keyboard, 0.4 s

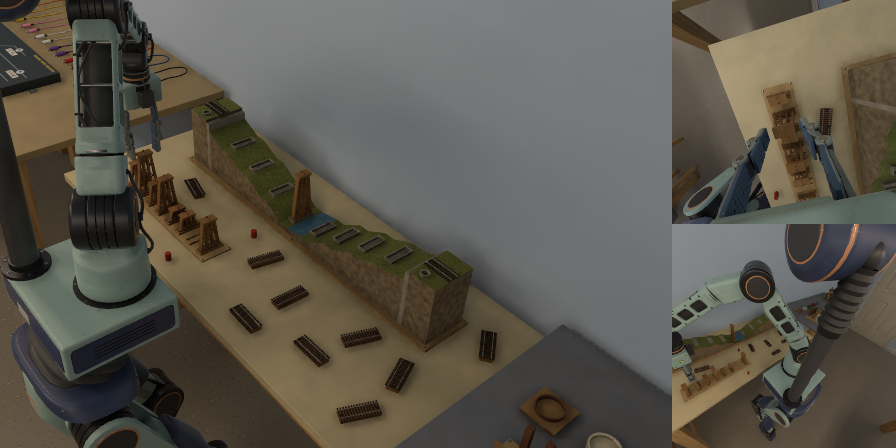R -406 974 1541, 0 100 0, 76 0 65, 54. Base. Camera 1112, 4 61 79, 100 -6 0

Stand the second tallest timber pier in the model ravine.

> f7
